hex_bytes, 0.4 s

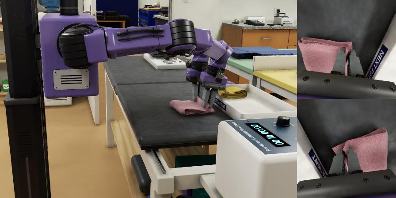R 232 403 1325, -18 98 3, -97 -18 -18, 13. L 207 406 1416, -3 100 -7, 98 4 18, 12. Base. Camera 439, 0 28 96, 100 -1 0

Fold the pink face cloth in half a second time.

800800800800800800ECD800800800800800800EFE800800800
